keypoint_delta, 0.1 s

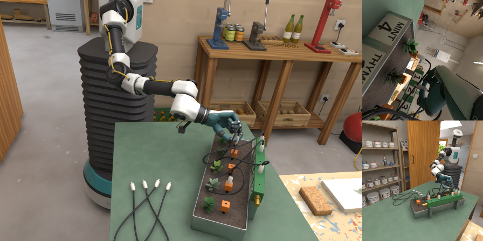R 251 559 771, 67 34 -66, 70 0 71, 1, tips 18 35 106, 19 57 107, 7 45 62, -10 43 55, -22 42 50. Base. Camera 701, 5 54 84, 100 -9 0

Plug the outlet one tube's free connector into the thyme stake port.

R501516500504497503498497496t501510495i501491495m500500500r500500500l501499501 B500500500
